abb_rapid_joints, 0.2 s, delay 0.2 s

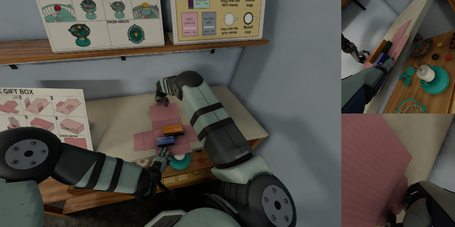R joints 114 9 -6 61 4 -21 -64, 670 -369 800, 5 -62 -78, 77 52 -37, 15, tips 15 20 91, 14 59 92, 5 37 63, -9 34 55. L joints 120 -20 54 122 33 42 -6, 323 -140 756, 10 -11 -99, -66 73 -15, 25, tips 47 -87 62, 22 -120 81, 4 -130 84, -14 -122 82. Torso joints 610. Base. Head -34 46. Camera 120 -45 1345, 58 -39 -72, -56 -83 0
T_ROB_R: MoveAbsJ [114.3,9.2,-5.6,61.1,3.9,-20.9,-63.5], vmax, fine, tool0;
T_ROB_R: g_MoveTo 14.9;
T_ROB_R: Set_thumb [14.5,20.2,90.5];
T_ROB_R: Set_index [13.9,58.9,91.9];
T_ROB_R: Set_middle [5.4,36.5,62.5];
T_ROB_R: Set_ring [-8.8,33.8,55.3];
T_ROB_L: MoveAbsJ [119.9,-19.9,54.1,121.6,33.2,42.3,-5.5], vmax, fine, tool0;
T_ROB_L: g_MoveTo 25.1;
T_ROB_L: Set_thumb [46.9,-87.3,62.5];
T_ROB_L: Set_index [21.7,-120.2,81.4];
T_ROB_L: Set_middle [4.0,-129.8,84.3];
T_ROB_L: Set_ring [-14.4,-121.7,82.1];
Set_torso [609.8];
Set_base [0.0,0.0,0.0];
Set_head [-33.9,45.8];

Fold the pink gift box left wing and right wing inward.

T_ROB_R: MoveAbsJ [113.7,17.6,-1.2,64.6,-4.4,-11.9,-70.5], vmax, fine, tool0;
T_ROB_R: g_MoveTo 15.0;
T_ROB_R: Set_thumb [13.5,20.1,90.5];
T_ROB_R: Set_index [13.9,58.3,91.6];
T_ROB_R: Set_middle [5.5,36.4,62.8];
T_ROB_R: Set_ring [-8.8,33.8,55.4];
T_ROB_L: MoveAbsJ [118.7,-20.1,53.4,119.7,32.3,36.5,-7.5], vmax, fine, tool0;
T_ROB_L: g_MoveTo 9.7;
T_ROB_L: Set_thumb [47.1,-86.9,63.3];
T_ROB_L: Set_index [21.1,-117.0,85.4];
T_ROB_L: Set_middle [8.0,-98.8,106.3];
T_ROB_L: Set_ring [-13.9,-117.5,86.6];
Set_base [0.0,-0.2,0.0];
